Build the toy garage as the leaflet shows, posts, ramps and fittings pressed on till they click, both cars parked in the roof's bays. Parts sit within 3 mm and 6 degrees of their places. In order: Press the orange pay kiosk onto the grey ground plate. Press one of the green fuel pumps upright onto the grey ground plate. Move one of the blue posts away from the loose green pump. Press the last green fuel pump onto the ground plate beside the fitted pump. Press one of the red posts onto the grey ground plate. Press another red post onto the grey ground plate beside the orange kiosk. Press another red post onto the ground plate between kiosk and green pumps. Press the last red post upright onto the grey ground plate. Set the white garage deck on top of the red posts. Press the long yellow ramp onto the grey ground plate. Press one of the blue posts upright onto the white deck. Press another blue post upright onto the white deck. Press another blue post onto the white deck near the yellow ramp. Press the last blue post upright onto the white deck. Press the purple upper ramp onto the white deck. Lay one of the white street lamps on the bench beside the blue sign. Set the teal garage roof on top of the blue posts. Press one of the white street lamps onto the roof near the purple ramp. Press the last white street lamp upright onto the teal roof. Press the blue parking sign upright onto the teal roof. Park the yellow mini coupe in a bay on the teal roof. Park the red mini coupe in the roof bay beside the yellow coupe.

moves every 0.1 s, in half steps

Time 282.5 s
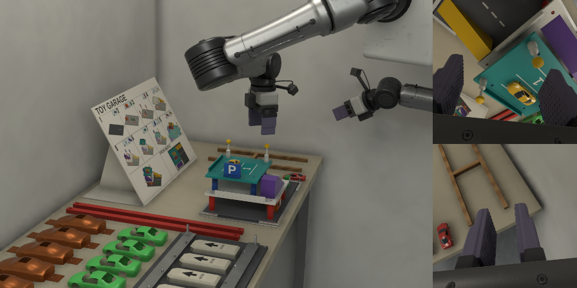C518 R594637745432550553561500579023e702614691 L533634687500600500540500408080e496573612

R503496504 L578520584500426500500
R500500500500500500500 L578520584500426500500e542558598
R500500500 L578522582500428500500
L571524579500432500500
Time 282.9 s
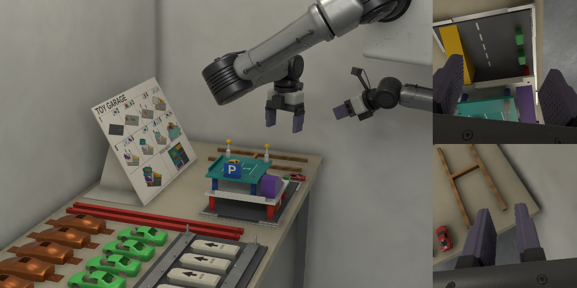C518 R594637745432550554562500578023e701613689 L550638706500600499582500443080e506587634

L562532566500440500500
L546544548502456502500
L529556530502472502500
L512566514500486500500
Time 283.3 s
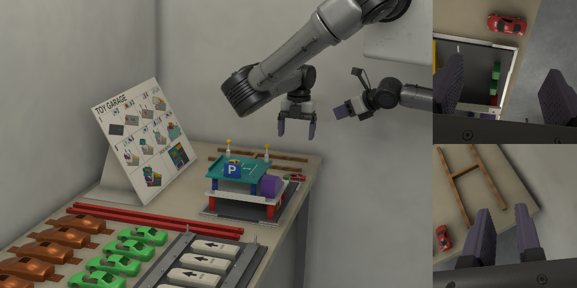C518 R594637745432550554562500578023e702613689 L559649715499600499595500470080e518597645

L503574504
L500576500
L500574498
L500566498
